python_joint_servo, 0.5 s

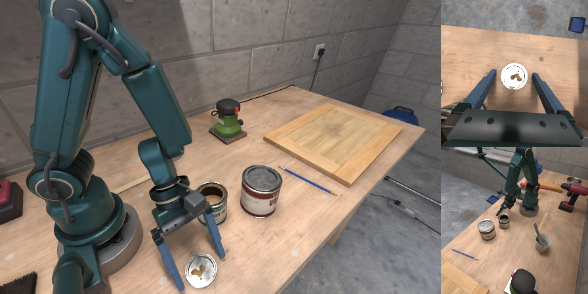R joints 24 21 143 96 -28 146, 130 -169 898, 0 -50 -86, -100 0 0, 80. Camera 53 -331 1302, 49 64 -59, 79 -61 0
arm.servo_j([0.412, 0.362, 2.495, 1.679, -0.481, 2.551])
arm.gripper.move(0.080)

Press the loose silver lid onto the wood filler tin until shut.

arm.servo_j([0.397, 0.388, 2.498, 1.637, -0.482, 2.615])
arm.gripper.move(0.072)
